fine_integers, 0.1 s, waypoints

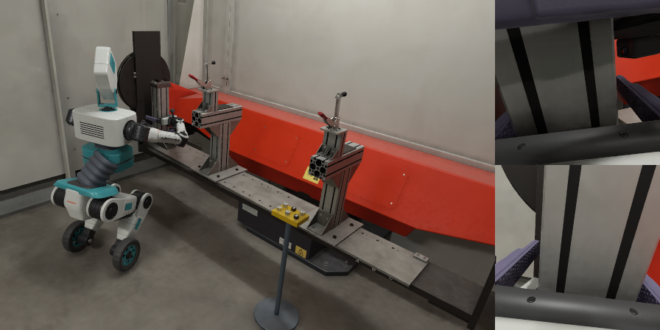R 642 97 222, 21 98 0, 98 -21 0, 128. L 683 10 129, 86 -50 2, -50 -86 0, 128. Base. Camera -1539 -1502 1043, 85 33 -41, 39 -92 7
64192,9666,22185,-13635,-10977,-13690,12800,68311,951,12918,19008,-5126,19449,12800,0,0,0

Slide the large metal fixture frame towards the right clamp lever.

61281,11159,22876,-13178,-11342,-13581,12800,65777,-1624,13416,18697,-5582,19241,12800,-19,-1,2
